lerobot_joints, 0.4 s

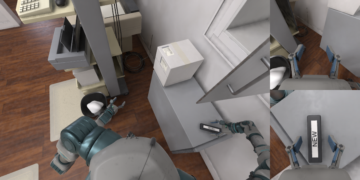R joints 65 49 -102 51 -48 65 -119, 483 -386 744, -10 51 -85, 98 21 1, 81. L joints -34 19 2 110 -11 -9 31, 356 333 738, 91 0 -41, 0 -100 1, 72. Torso joints 399. Base. Camera 54 28 1685, 42 22 -88, 47 -88 0
{"right_j1.pos": 65.1, "right_j2.pos": 49.3, "right_j3.pos": -102.3, "right_j4.pos": 51.0, "right_j5.pos": -48.1, "right_j6.pos": 65.0, "right_j7.pos": -119.2, "right_grip.pos": 85, "left_j1.pos": -34.4, "left_j2.pos": 19.5, "left_j3.pos": 2.1, "left_j4.pos": 109.5, "left_j5.pos": -11.2, "left_j6.pos": -9.0, "left_j7.pos": 31.0, "left_grip.pos": 75, "t1.pos": 399.4, "forward.pos": 0.0, "left.pos": 0.0, "turn_left.pos": 0.0}

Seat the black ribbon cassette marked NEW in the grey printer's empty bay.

{"right_j1.pos": 64.8, "right_j2.pos": 48.9, "right_j3.pos": -102.1, "right_j4.pos": 50.2, "right_j5.pos": -48.0, "right_j6.pos": 65.1, "right_j7.pos": -119.6, "right_grip.pos": 43, "left_j1.pos": -34.4, "left_j2.pos": 19.5, "left_j3.pos": 2.2, "left_j4.pos": 109.5, "left_j5.pos": -11.2, "left_j6.pos": -8.9, "left_j7.pos": 31.0, "left_grip.pos": 75, "t1.pos": 399.4, "forward.pos": 0.1, "left.pos": -0.2, "turn_left.pos": 0.0}
